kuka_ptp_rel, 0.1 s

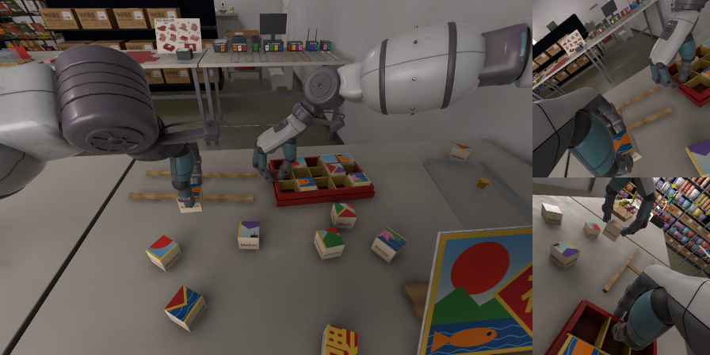R joints -24 125 51 105 131 -43 -50, 717 -209 43, 0 0 -100, 23 97 0, 8, tips 21 42 153, 30 70 153, 6 71 154. L joints 132 40 -86 129 62 -86 78, 642 8 119, -1 0 -100, -98 20 1, 40, tips 21 -28 153, 30 -88 154, 5 -88 154. Torso joints 252. Base. Camera 267 -28 430, 73 -25 -63, -33 -94 0

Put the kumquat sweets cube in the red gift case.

R: PTP_REL {A1 0.49, A2 -0.03, A3 0.11, A4 0.07, A5 0.10, A6 -0.42, A7 0.28}
R: GRIP(27.1)
R: SET_thumb({thumb_x 0.0, thumb_y -4.2, thumb_z 0.0})
R: SET_index({index_x 0.0, index_y 4.7, index_z 0.3})
R: SET_middle({middle_x 0.0, middle_y 4.2, middle_z 0.3})
L: PTP_REL {A1 0.00, A2 0.05, A3 0.02, A4 0.05, A5 0.00, A6 0.01, A7 0.00}
L: GRIP(25.1)
